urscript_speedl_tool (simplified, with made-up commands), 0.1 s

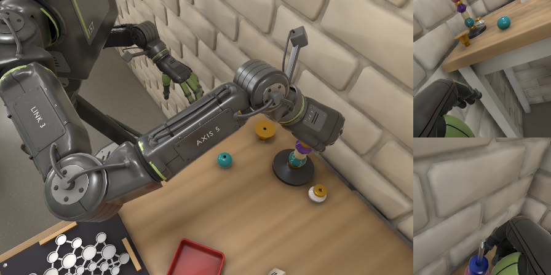R 225 470 350, 23 87 44, 88 1 -47, 22, tips 15 21 124, 15 72 125, 6 44 74, -10 40 66, -21 39 59. L -79 690 618, 13 95 -30, -82 27 50, 96, tips 15 12 123, 21 -106 124, 4 -106 125, -13 -107 122, -28 -104 102. Base. Camera 1553, 1 83 56, 100 -1 0

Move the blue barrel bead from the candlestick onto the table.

right: speedl(in_tool([0.000, 0.000, 0.000, 0.00, 0.00, 0.00]), a=5)
right: rq_move(226)
right: set_thumb([0.000, 0.106, 0.000])
right: set_index([0.002, -0.102, 0.000])
right: set_middle([0.000, 0.000, 0.000])
right: set_ring([0.000, 0.000, 0.000])
right: set_little([0.000, 0.000, 0.000])
left: speedl(in_tool([0.000, 0.000, 0.000, 0.00, 0.00, 0.00]), a=5)
left: rq_move(0)
left: set_thumb([0.000, 0.000, 0.000])
left: set_index([0.000, 0.000, 0.000])
left: set_middle([0.000, 0.000, 0.000])
left: set_ring([0.000, 0.000, 0.000])
left: set_little([0.000, 0.000, 0.000])
set_base([0.000, 0.000, 0.00])
